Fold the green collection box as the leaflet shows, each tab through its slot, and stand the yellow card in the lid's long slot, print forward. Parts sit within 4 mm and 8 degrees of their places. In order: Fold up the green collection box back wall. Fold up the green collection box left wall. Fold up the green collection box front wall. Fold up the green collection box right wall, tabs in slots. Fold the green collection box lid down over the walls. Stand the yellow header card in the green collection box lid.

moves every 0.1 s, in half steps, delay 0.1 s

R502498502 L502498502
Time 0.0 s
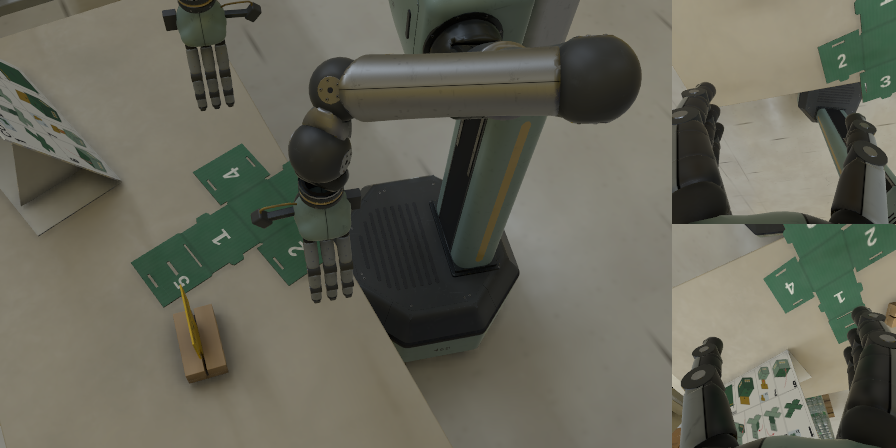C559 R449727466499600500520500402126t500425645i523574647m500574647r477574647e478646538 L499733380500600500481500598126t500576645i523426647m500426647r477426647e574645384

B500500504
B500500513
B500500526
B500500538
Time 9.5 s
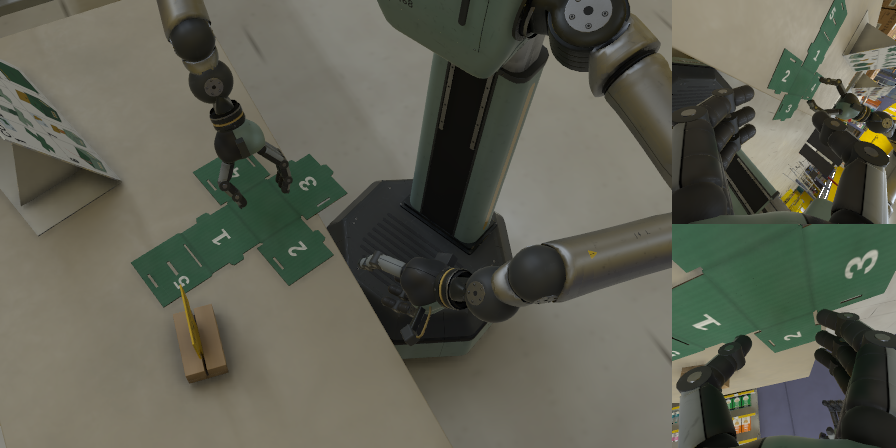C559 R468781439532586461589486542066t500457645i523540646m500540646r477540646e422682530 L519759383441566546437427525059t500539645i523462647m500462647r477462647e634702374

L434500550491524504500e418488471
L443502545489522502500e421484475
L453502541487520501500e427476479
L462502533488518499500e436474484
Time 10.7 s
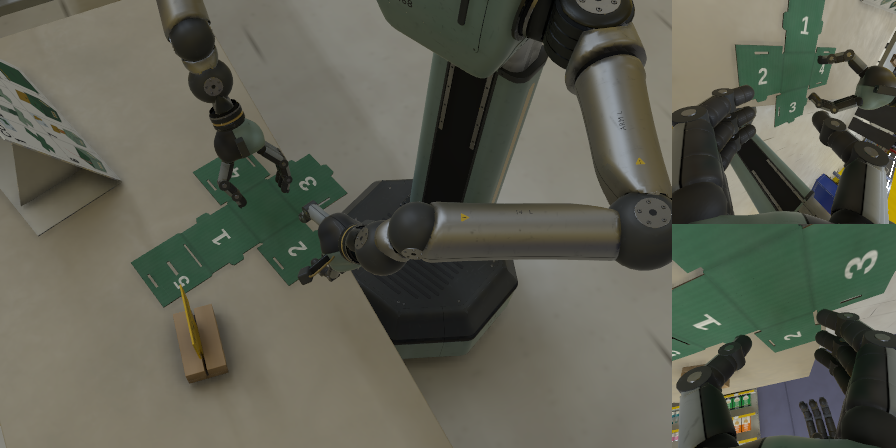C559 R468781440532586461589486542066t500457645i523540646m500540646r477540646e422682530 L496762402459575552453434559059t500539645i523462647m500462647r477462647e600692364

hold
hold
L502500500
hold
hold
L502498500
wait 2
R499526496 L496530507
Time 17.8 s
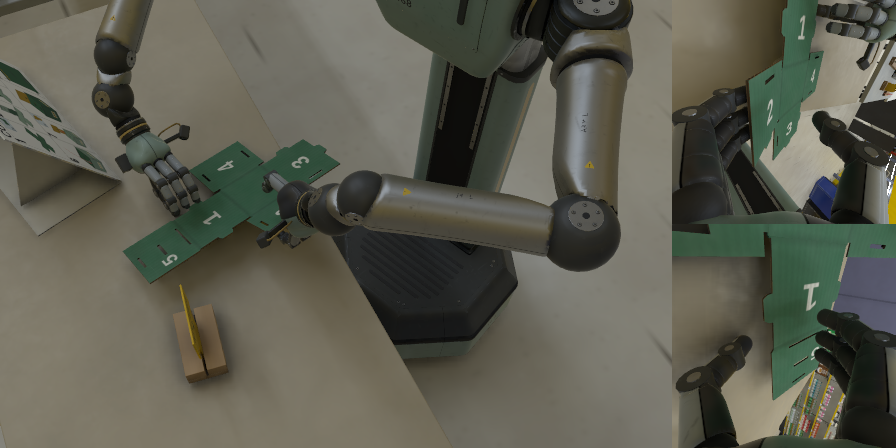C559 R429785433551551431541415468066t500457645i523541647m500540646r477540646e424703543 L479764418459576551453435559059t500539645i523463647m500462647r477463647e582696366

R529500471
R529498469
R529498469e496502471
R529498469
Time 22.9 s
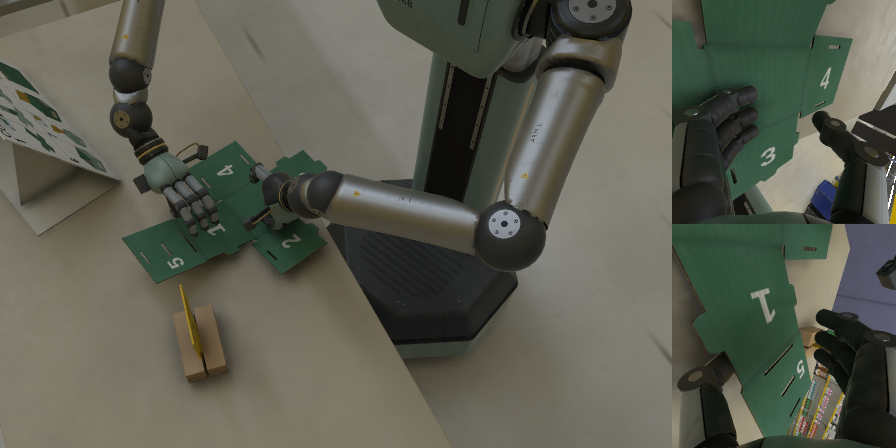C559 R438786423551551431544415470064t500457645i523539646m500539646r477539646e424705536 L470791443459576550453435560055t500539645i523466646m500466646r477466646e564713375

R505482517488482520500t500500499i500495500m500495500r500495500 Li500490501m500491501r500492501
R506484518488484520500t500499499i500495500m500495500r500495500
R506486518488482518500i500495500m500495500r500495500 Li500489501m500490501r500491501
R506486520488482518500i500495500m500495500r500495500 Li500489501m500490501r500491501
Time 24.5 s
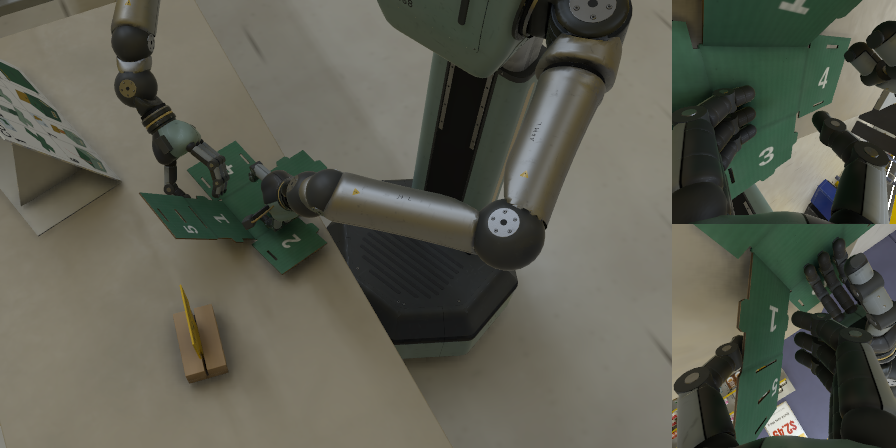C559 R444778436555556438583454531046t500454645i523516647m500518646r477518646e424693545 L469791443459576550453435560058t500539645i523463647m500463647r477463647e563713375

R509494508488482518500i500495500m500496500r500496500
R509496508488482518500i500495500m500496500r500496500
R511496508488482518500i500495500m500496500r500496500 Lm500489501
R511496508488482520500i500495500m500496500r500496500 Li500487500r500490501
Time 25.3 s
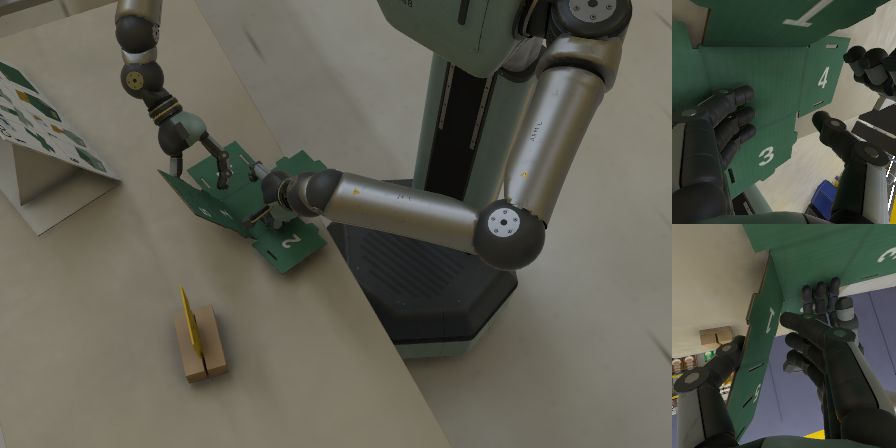C559 R447776440555560442579486560036t500454645i523505647m500508647r477508647e424691548 L469790443459576550453435560059t500539645i523463647m500463647r477462647e564713375

Rt500512500i500495498m500497498r500497498
Rt500522497i500491495m500493496r500493496
R502498500t500528494i500488494m500489495r500489495 Lm500488500r500489500
Rt500522495
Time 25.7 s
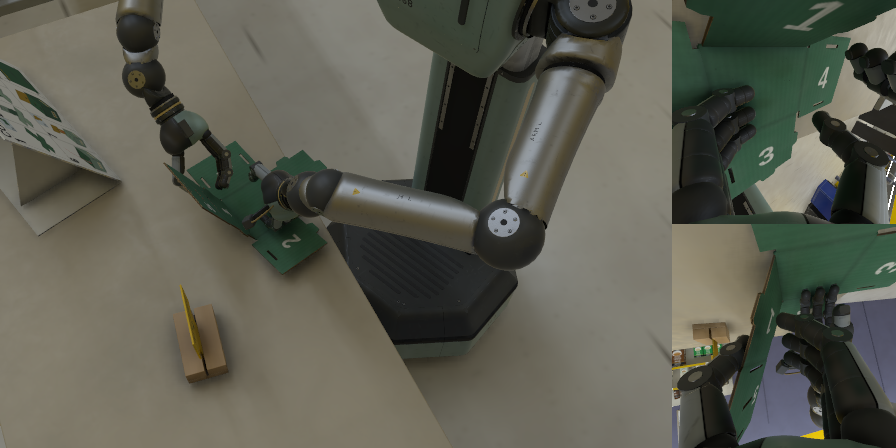C559 R447777441555561442577491563024t500462645i523500645m500504645r477504645e424691548 L469790443459576550453435560059t500539645i523463647m500463647r477462647e564713375

Rt500520494i500491497m500489497r500489497
Ri500492498m500490499r500490499
Rt500514496i500490496m500492499 Li500487500
Rt500515495i500489495 Lm500489501r500490501
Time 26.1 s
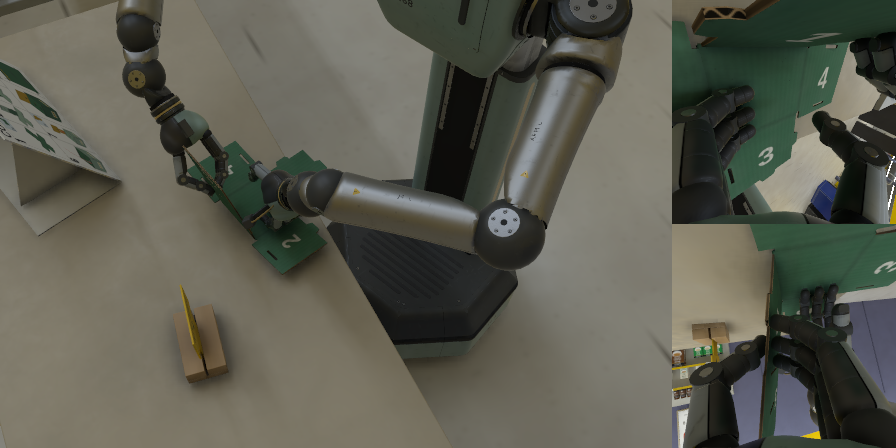C559 R448776441555561442577491563000t500477642i523495643m500494642r477492641e424691548 L469790443459576550453435560059t500539645i523462647m500462646r477462646e564713375

R502506498t500517494
R502510498r500498498 L506516499
R502514500 L502500500
R504516501 L497480504502498498500
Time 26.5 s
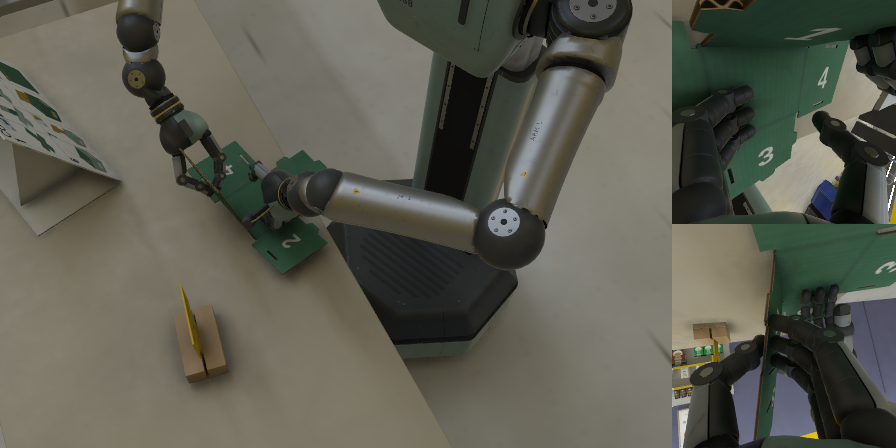C559 R447777441554561442577491563000t500476643i523494643m500492643r477490642e424691548 L469790443459576550453435560060t500539645i523461646m500462647r477462647e563713375

L498460502m500492500r500493500
L502446492502498502500i500500501m500501499r500502499
R507514506i500489494r500499500 L520450463i500509500m500508499r500508499
L540460437i500511500m500509499r500508499
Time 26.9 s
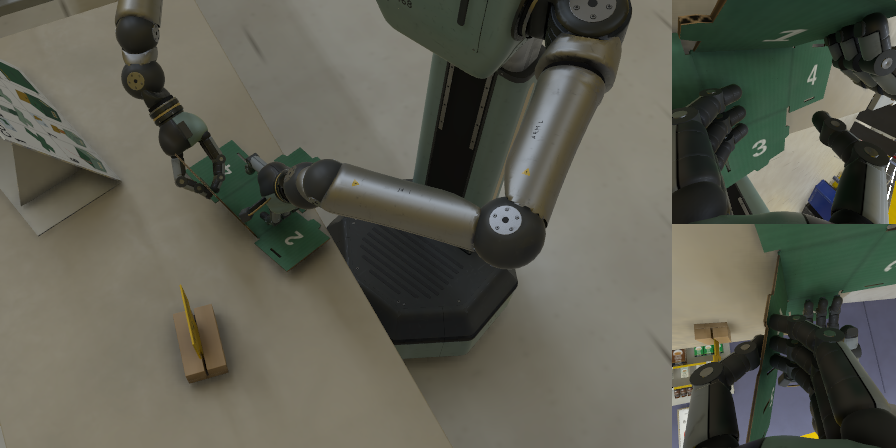C559 R447777440554561442577492563000t500476643i523494643m500492642r477490641e424691548 L468783443459576550452435559068t500539645i523451647m500453647r477454647e564710374

L551472421
L558484416i500504500r500503500
L563496415i500502500
R507514506500500500500 L562504419
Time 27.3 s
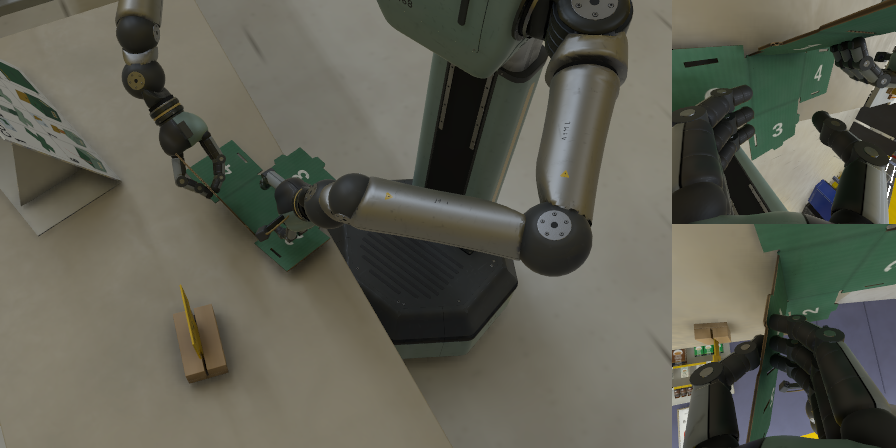C559 R447777440554561442577492563000t500476643i523494643m500492642r477490641e424691548 L478777427458576550452435559060t500539645i523461647m500461646r477461646e578704368

R511514508497500504500 L559518424
R512514511496500507500 L548532438e548496496
R514514511494500509500 L527554469
R514514511494498509500 L503562496
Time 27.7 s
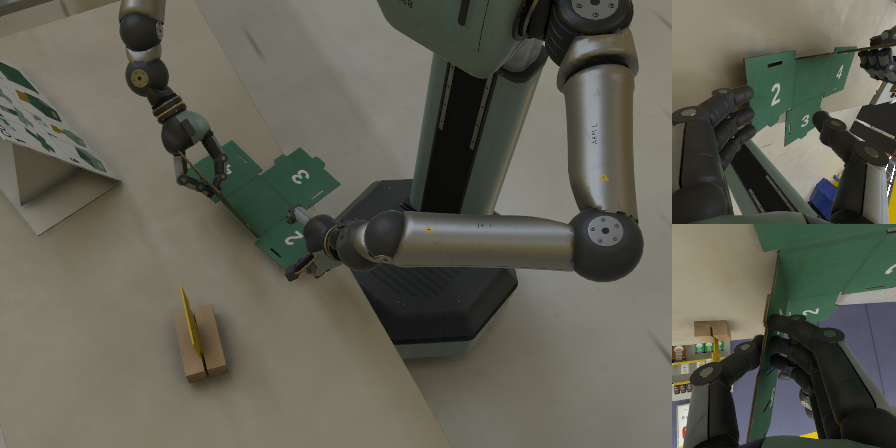C559 R448777441552561440578496563000t500476643i523494643m500492642r477490641e424691550 L490781411458576550452435559060t500539645i523462647m500462646r477462646e592703366

R514514513494498509500 L484548519
R512514511494500507500 L473520531
R511514508497500504500 L470502535
L473492533
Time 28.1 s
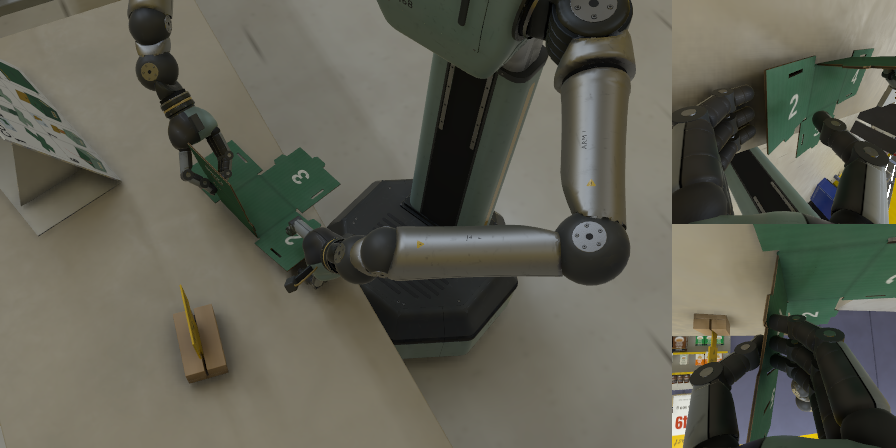C559 R449777442548561437578505563000t500476643i523494643m500492642r477490641e426691554 L488790414459576551452435559060t500539645i523462647m500462646r477462646e588708367

L471486531
L471480529
Ri500489494m500494497r500500501 L474462525
L477450524
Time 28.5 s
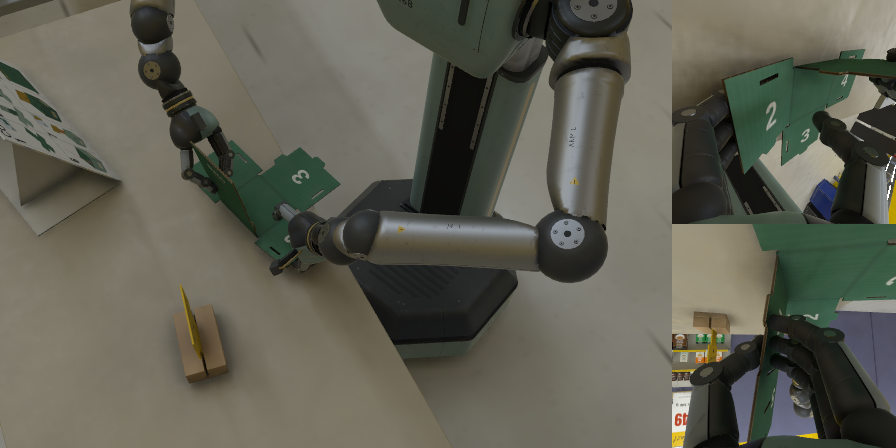C559 R449777442547561436577506563000t500476643i523494643m500492642r477490641e426692554 L481788421459576550452435559060t500539645i523462647m500462646r477462646e581708368

L474448525
Rr500499499 L474456527
L474464527i500502499
L476474526
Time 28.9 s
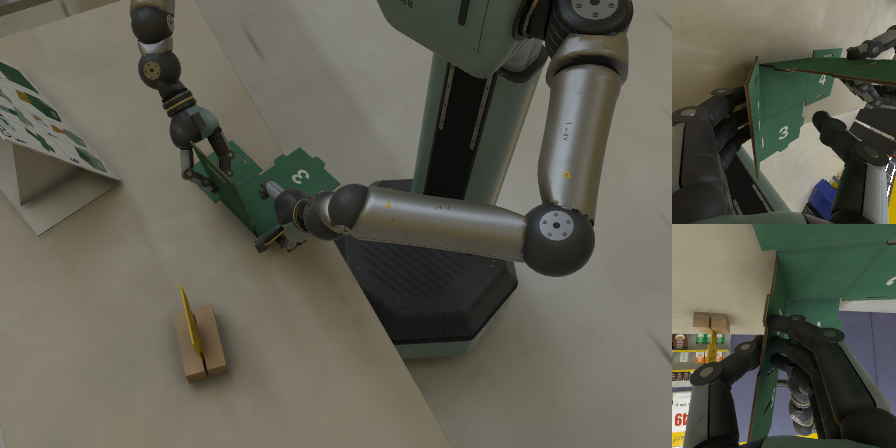C559 R449777442547561436577506563000t500476643i523494643m500492642r477490642e426692554 L476778426458576550452435559060t500539645i523461647m500462646r477462646e576704369

L481484525
L486490518
L492492511i500504500
Lm500503500
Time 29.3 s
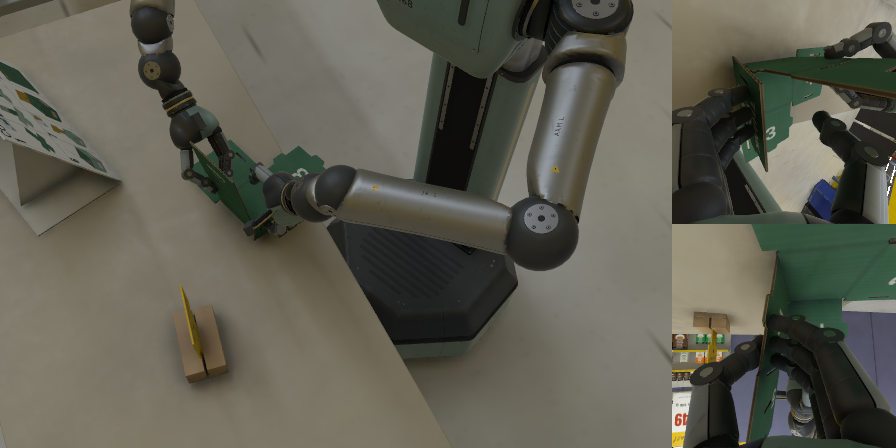C559 R449777442547561436577506563000t500476643i523494643m500491642r477490642e426692554 L472774431459576550451435559061t500539645i523459646m500460646r477461646e571703370

Li500507500
Li500508500m500505500r500503500
R507514504500498500500 L495498505502500502500i500509500
R512516509495498505500 L496496507502496502500m500506501
R516516512492498511500 L496496509502492502500i500510500r500503500
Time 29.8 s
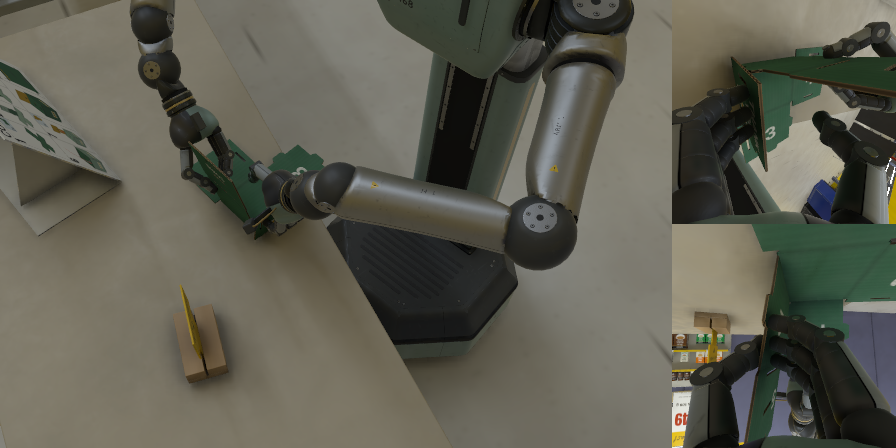C559 R449777442547561436577507563000t500476643i523494643m500491642r477490642e426692555 L472774431459576550451436559062t500539645i523459646m500460646r477461646e570703370

R518516512492498509500i500493497m500496498r500497498 L498496512501492504500m500506500r500504500
R516516510494498507500 L498496512501492504500i500510500m500506500
R516516510495498505500 L494498509m500506500
R514516509497498504500 L494498509i500510500m500506500r500504500
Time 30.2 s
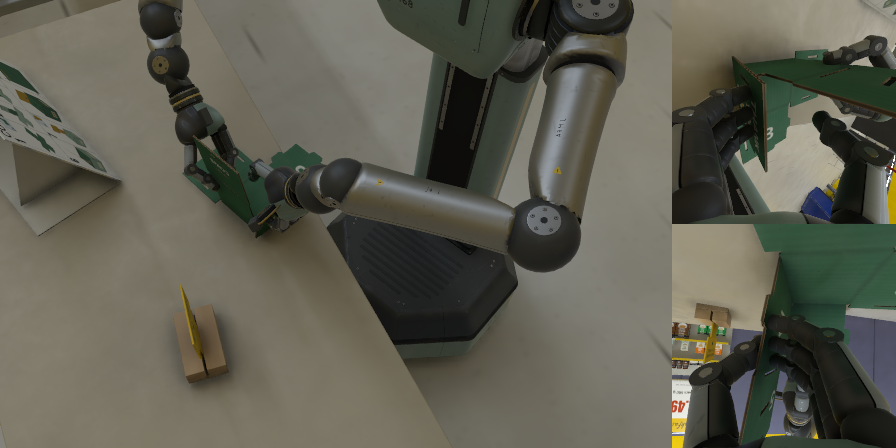C559 R450777444542560432577517562000t500475643i523494643m500491642r477489641e427692559 L472773432456577547447436555060t500539645i523461646m500461647r477461647e572704369

R516516510497498504500 L492498509m500507500
R517516508497498504500 Li500510500r500504500
R517516508497498504500 L492498509
R517516508497498504500
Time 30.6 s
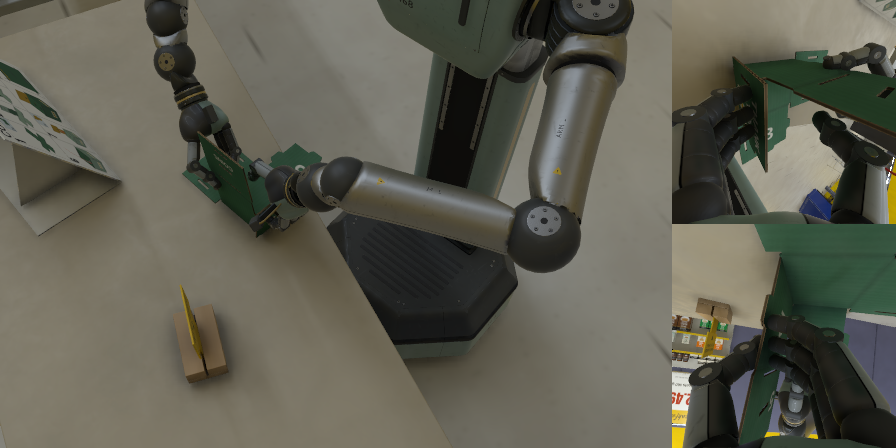C559 R451777445539559429576523561000t500475643i523493643m500490642r477489641e428693561 L472773432456577546446436555060t500539645i523461647m500461647r477462647e572704370

L490498510r500504500
Li500507499m500502500r500499500
R507514506 Li500505499m500500499
Lm500499500
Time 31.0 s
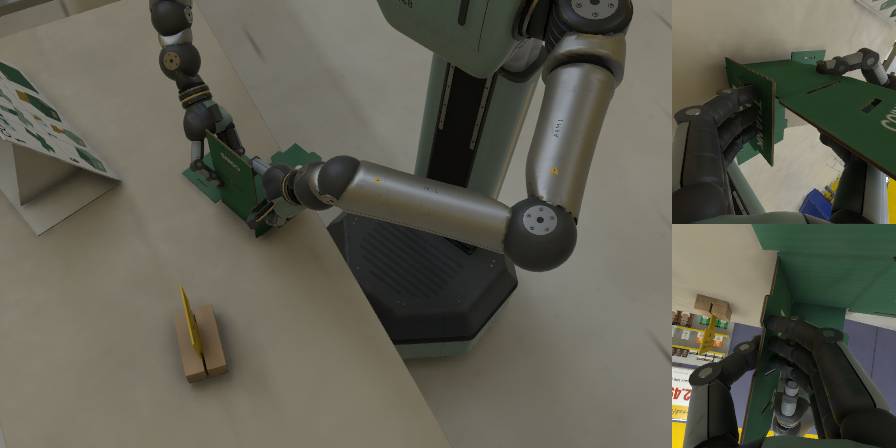C559 R452778445538558428575526561000t500475643i523493643m500491642r477489641e429693562 L471773433455576547447435555056t500539645i523466647m500466647r477464647e571704370

Li500504499r500498500
R505514503 L499498504i500503499m500498500r500499500
R504514503505498497500 L498498508500498500500
R504512503505500495500 L498498510i500503500m500498500
R502512500505500495500 L496498511500498502500i500503500
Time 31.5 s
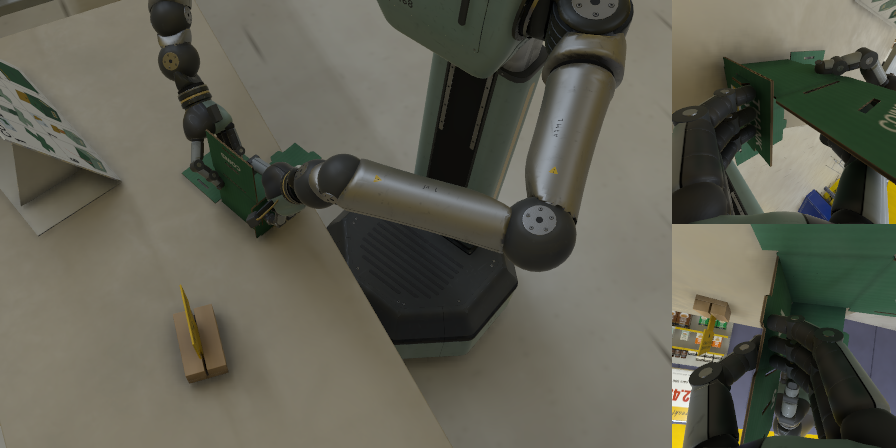C559 R452778445539558429575524561000t500475643i523493643m500491642r477489641e428693562 L470773434454576546447435554058t500539645i523464646m500463647r477463647e571704370

L496500511500498502500m500499500
L495500513502498500500i500504500
L493500513502498500500
Ri500495498m500496498r500496498 L493500513
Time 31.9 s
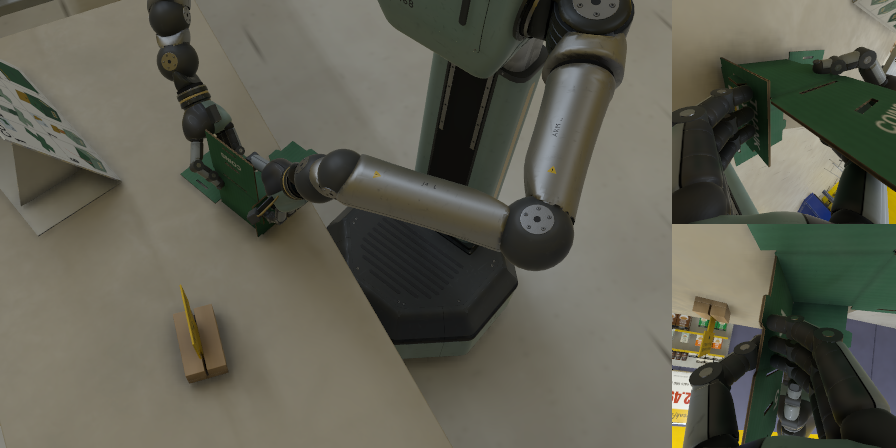C559 R452778445540558429576523561000t500475643i523493643m500491642r477490641e428693561 L470773435454576545445436553060t500539645i523461646m500461646r477462647e570704370

R504514501 L494500511502500502500
Li500507500m500502500
Rt500519493i500495497r500498498 Lm500503500r500502500
Li500508500
L501502504t500503500i500505500m500500501r500499500
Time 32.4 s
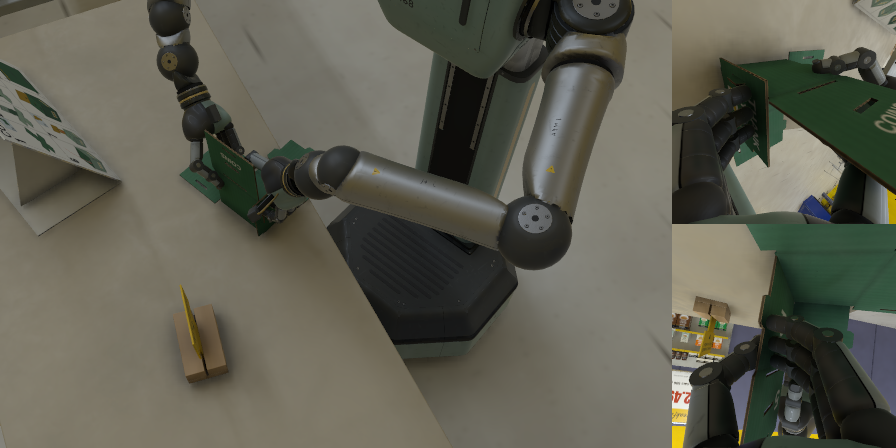C559 R452778445540558429576523561000t500475643i523492642m500491642r477490641e428693561 L470773436453577544444436553061t500539645i523460646m500460646r477461646e569704371

L527500487504500503500t500507500i500501501m500496500r500495500
L553498470504496503500i500500501m500495500r500494500
L571496456502494502500i500496500
R504510501 L574496458500494502500t500502500i500495500m500498500r500498500e583488483
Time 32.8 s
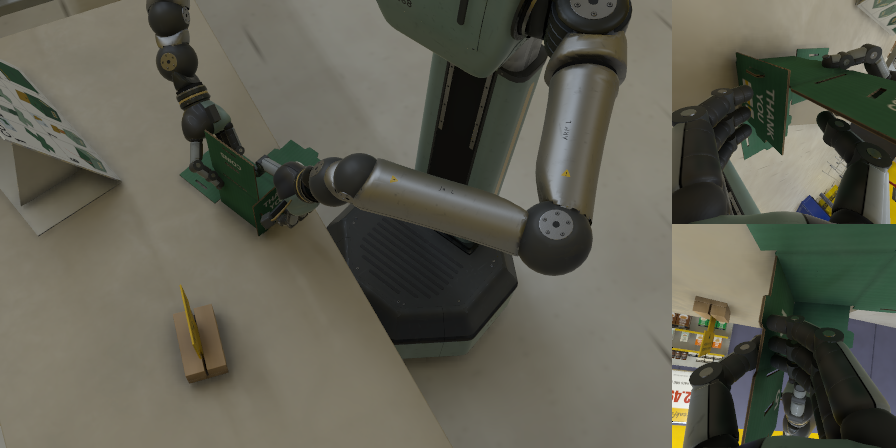C559 R452778445540558429575523561000t500476643i523493642m500491642r477490641e428693561 L477772432452576544444435551070t500545645i523461647m500457647r477457647e576705368

R502496502501500494500 L578502478500490502500
R500480500501500488500 L580512500502486502500i500497500
R490464488497500485500 L573522523504480503500
R480454477495502485500i500494497m500494497r500494497 L562528537503476505500
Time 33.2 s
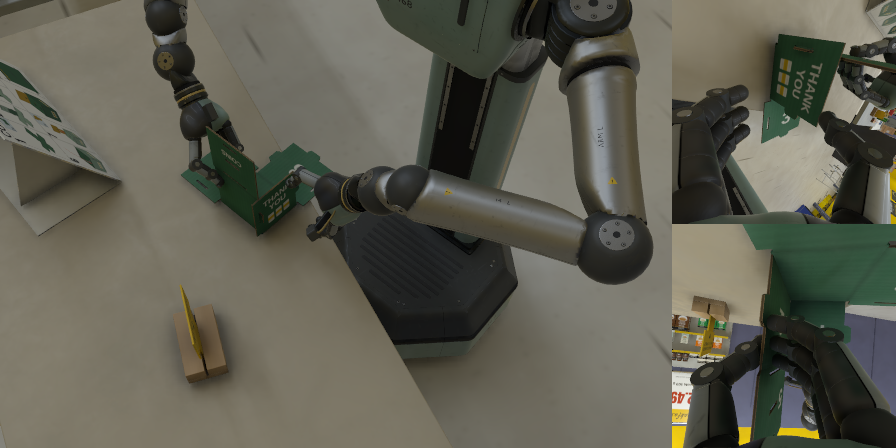C559 R452775445543556429577518562000t500477643i523493643m500492642r477492642e428693562 L493774428447575540441434545072t500546645i523457647m500456647r477456647e595704366

R473454472496502479500 L538534541503478505500
R466458468495502474500 L517540536504484503500
R464478466497500483500t500516494i500493496m500492495r500492495 L495544534502492502500
R468494467 L479542532
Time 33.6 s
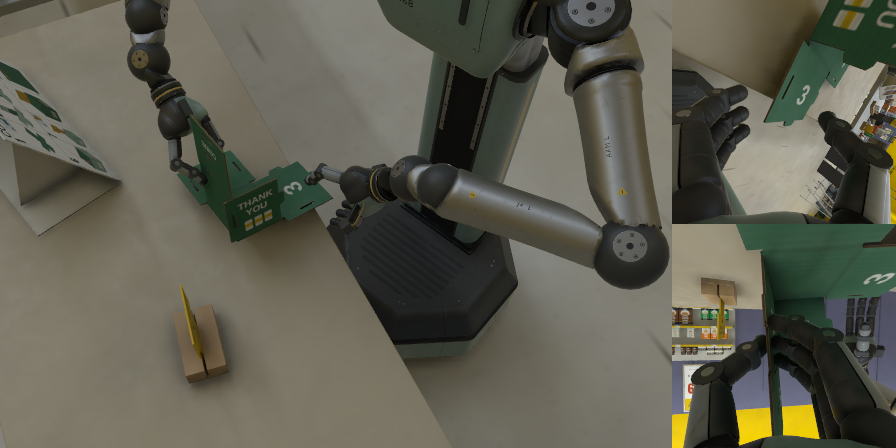C559 R445766438550547427579508560000t500478643i523493643m500493643r477493643e427692559 L500781437440572533436431535072t500546645i523456647m500456647r477456647e604713368

R474498470 L469536532
R480498477 L463526531
R490498488500502500500 L459514530
L461502529
